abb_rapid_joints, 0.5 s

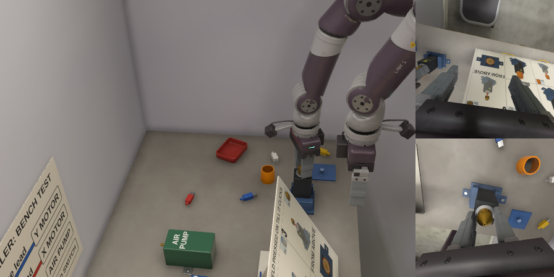R joints -9 46 24 94 0 16 168, 440 -130 130, 0 0 -100, 35 -94 0, 35. L joints -18 8 24 121 0 27 18, 336 99 298, 0 0 -100, 0 100 0, 94. Torso joints 909. Base. Camera 459 957 1088, 16 -77 -62, -99 -15 -7
T_ROB_R: MoveAbsJ [-8.7,46.0,23.9,94.1,0.4,15.9,167.6], vmax, fine, tool0;
T_ROB_R: g_MoveTo 34.7;
T_ROB_L: MoveAbsJ [-18.1,7.8,23.7,121.4,0.0,27.1,18.1], vmax, fine, tool0;
T_ROB_L: g_MoveTo 94.0;
Set_torso [909.1];
Set_base [0.0,0.0,0.0];

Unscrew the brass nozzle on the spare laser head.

T_ROB_R: MoveAbsJ [-8.6,45.7,24.3,94.1,0.5,15.9,143.9], vmax, fine, tool0;
T_ROB_R: g_MoveTo 0.0;
T_ROB_L: MoveAbsJ [-18.2,7.8,23.7,121.4,0.0,27.1,18.1], vmax, fine, tool0;
